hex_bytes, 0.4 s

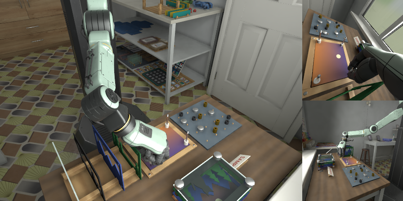R 3 533 392, 0 100 0, 100 0 -7, 4, tips 19 43 149, 31 66 150, 8 67 150, -14 51 68. Base. Camera 1304, 0 61 79, 100 -1 0

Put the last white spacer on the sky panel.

7FD7FF8E7800800800FFF800800800800800800800800800800800800800800800
